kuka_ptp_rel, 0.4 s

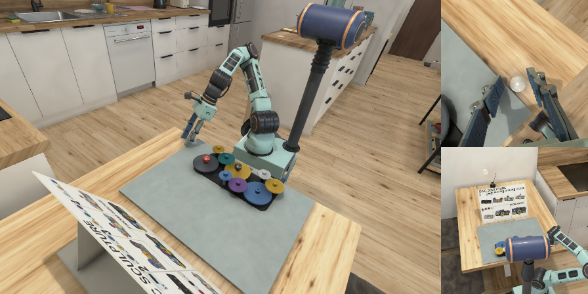R joints -47 -55 -53 139 116 -65 56, 313 -228 795, 40 -26 -88, -58 -82 -2, 46. Torso joints 55. Base. Camera 931 282 1372, -69 -38 -61, -54 84 9

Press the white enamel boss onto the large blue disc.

PTP_REL {A1 -0.07, A2 -0.10, A3 -0.13, A4 -0.02, A5 0.02, A6 0.03, A7 -0.48}
GRIP(0.0)
